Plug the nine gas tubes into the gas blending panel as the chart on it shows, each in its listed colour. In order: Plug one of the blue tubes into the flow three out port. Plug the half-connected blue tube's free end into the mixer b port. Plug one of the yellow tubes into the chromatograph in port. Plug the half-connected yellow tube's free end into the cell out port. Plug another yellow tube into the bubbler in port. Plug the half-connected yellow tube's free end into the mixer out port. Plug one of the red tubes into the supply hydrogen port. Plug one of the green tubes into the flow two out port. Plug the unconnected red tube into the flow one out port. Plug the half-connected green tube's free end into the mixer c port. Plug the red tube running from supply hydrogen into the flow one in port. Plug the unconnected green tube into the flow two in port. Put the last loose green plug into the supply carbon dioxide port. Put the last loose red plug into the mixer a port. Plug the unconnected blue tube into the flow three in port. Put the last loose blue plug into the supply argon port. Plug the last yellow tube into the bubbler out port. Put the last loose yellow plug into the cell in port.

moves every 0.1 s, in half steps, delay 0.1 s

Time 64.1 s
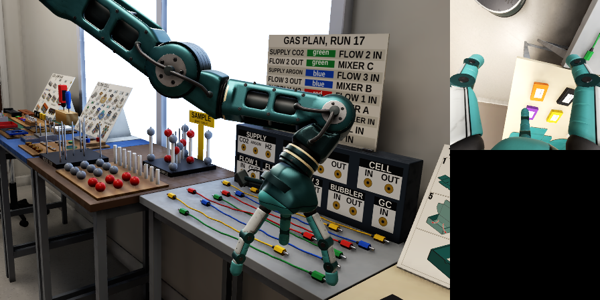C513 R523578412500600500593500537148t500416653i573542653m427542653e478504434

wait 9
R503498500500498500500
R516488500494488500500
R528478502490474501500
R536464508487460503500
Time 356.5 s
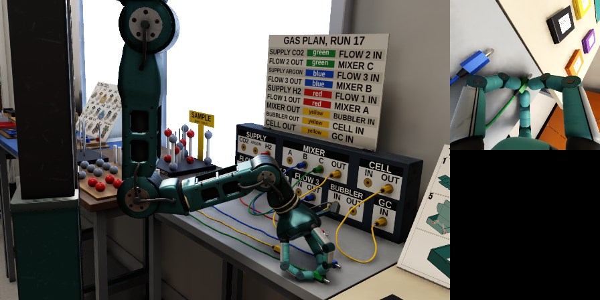C513 R549607451536576447450468420015t500483637i512507636m486508637e455570469

Rt500503498i498499498m504498497
Rt500506497i495497495m507496495
Rt500505497i496497496
Rm507496496
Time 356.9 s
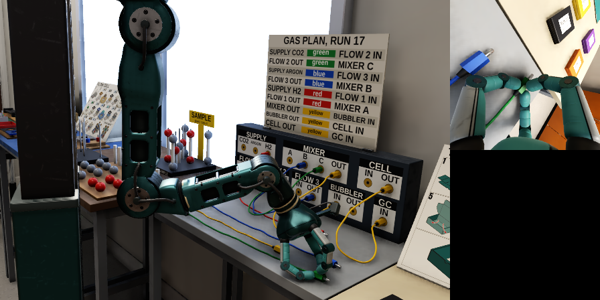C513 R549607451536576447450468420012t500483636i508505633m486508636e455570469

R500492500t500505497i499499500
R500484500
R500476500
R500474500
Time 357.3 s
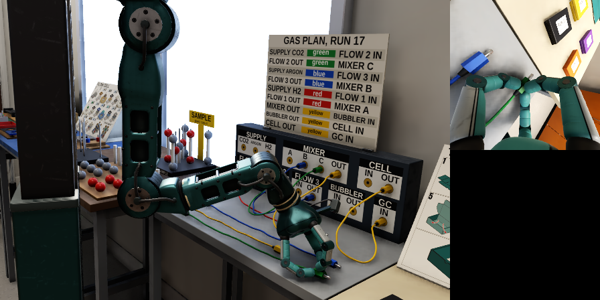C513 R549604451536576447450468420011t500483636i507504633m486508637e455570469

R500482500
hold
hold
Ri499499499m507496495
R501496501500498500500
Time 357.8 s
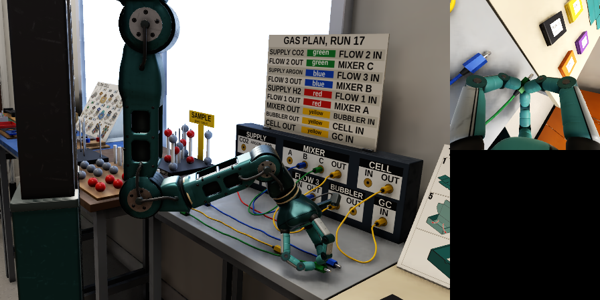C513 R549602451536576447450468420011t500483636i507504633m486508637e456570469

R503480513501492499500t500506497m508495495
R507458529504482499500
R510444547506466498500
R515436559509454498500t500506496i499499500m508495494
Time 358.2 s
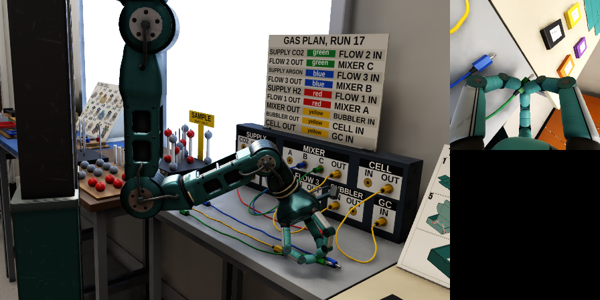C513 R550596456542577452458470415010t500483637i506504632m486508637e458570469

R517438565510446496500t500507495i498499499m509495493
R519440566510440496500
R517444570512438495500
R514448576512440492500
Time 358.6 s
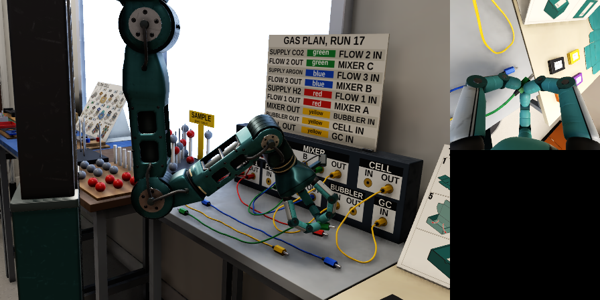C513 R554582471559578479496477403009t500484637i505503631m486508637e466570468

R509454583512442489500
R504458590513444488500i500500501m509494493
R501462595515446487500
R500466596514446485500
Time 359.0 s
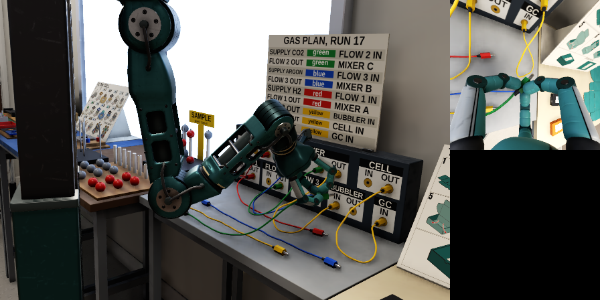C513 R556572490567573513535484408009t500484637i505503631m486508637e473569468

R496470595514448485500
R489474596512452487500
R479480596511462488500
R470484596509470489500
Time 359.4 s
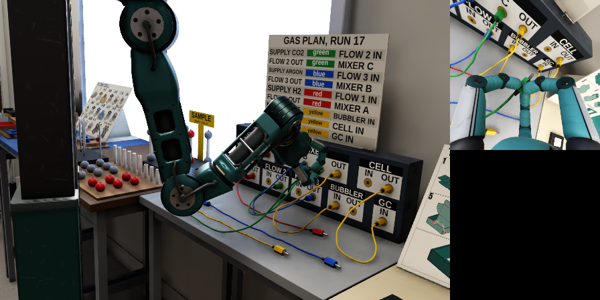C513 R555566512564563544565486425009t500484637i505503631m486508637e478569470

R459490592508478491500
R452496591508482491500
R448500589506484492500
R445500586505486493500
